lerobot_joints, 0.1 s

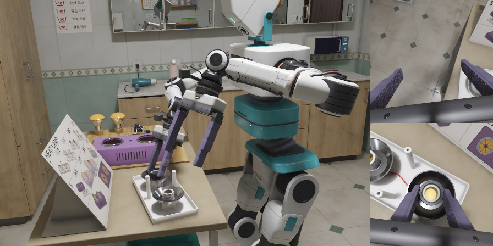R joints 68 14 -86 96 -135 75 59, 508 53 64, 43 21 -88, 43 -90 0, 51. L joints 95 77 -79 118 -108 89 59, 490 403 269, 47 17 -87, 34 -94 0, 128. Torso joints 383. Base. Camera 697 1232 625, -24 -92 -30, -96 26 -4
{"right_j1.pos": 68.2, "right_j2.pos": 13.5, "right_j3.pos": -86.1, "right_j4.pos": 95.9, "right_j5.pos": -135.3, "right_j6.pos": 75.3, "right_j7.pos": 58.9, "right_grip.pos": 40, "left_j1.pos": 95.4, "left_j2.pos": 76.7, "left_j3.pos": -79.1, "left_j4.pos": 117.6, "left_j5.pos": -107.6, "left_j6.pos": 88.7, "left_j7.pos": 59.1, "left_grip.pos": 100, "t1.pos": 383.0, "forward.pos": 0.0, "left.pos": 0.0, "turn_left.pos": 0.0}

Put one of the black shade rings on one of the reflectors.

{"right_j1.pos": 68.2, "right_j2.pos": 13.5, "right_j3.pos": -86.1, "right_j4.pos": 95.9, "right_j5.pos": -135.3, "right_j6.pos": 75.3, "right_j7.pos": 58.9, "right_grip.pos": 48, "left_j1.pos": 95.4, "left_j2.pos": 76.7, "left_j3.pos": -79.2, "left_j4.pos": 117.6, "left_j5.pos": -107.6, "left_j6.pos": 88.7, "left_j7.pos": 59.1, "left_grip.pos": 100, "t1.pos": 383.0, "forward.pos": 0.0, "left.pos": 0.0, "turn_left.pos": 0.0}
